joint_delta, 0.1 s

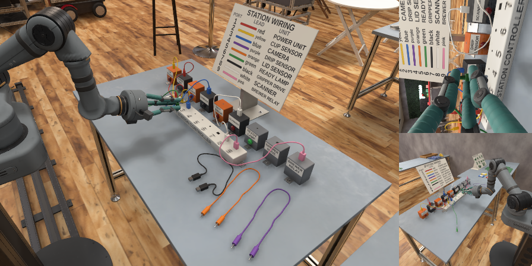R joints -83 120 53 123 -14 -82 -111, 603 -26 143, 95 0 -30, -20 -74 -64, 17. Torso joints 758. Base. Camera 180 -791 694, 45 65 -62, 82 -57 0

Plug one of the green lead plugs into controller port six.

R593466629388499363579483 T492 B500500500
